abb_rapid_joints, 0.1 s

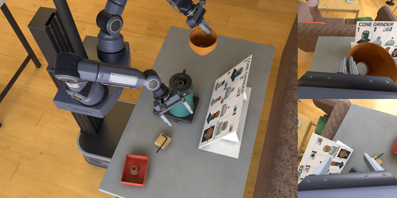R joints 6 16 15 104 125 -40 97, 541 -255 293, 53 -13 -84, -75 -53 -39, 94. L joints 55 29 70 107 103 -36 40, 568 244 306, 70 -11 -70, -16 -99 0, 6. Torso joints 539. Base. Camera 714 -918 1503, -22 50 -84, 96 28 -9
T_ROB_R: MoveAbsJ [6.5,16.4,14.6,104.2,125.2,-40.2,97.4], vmax, fine, tool0;
T_ROB_R: g_MoveTo 94.1;
T_ROB_L: MoveAbsJ [54.9,29.0,70.1,106.6,103.4,-36.1,39.6], vmax, fine, tool0;
T_ROB_L: g_MoveTo 5.9;
Set_torso [538.8];
Set_base [0.0,0.0,0.0];

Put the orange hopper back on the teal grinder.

T_ROB_R: MoveAbsJ [9.1,15.5,7.9,109.1,110.0,-26.0,107.1], vmax, fine, tool0;
T_ROB_L: MoveAbsJ [52.5,28.0,73.8,105.4,108.7,-39.6,35.5], vmax, fine, tool0;
T_ROB_L: g_MoveTo 0.0;
Set_base [0.1,0.0,0.0];
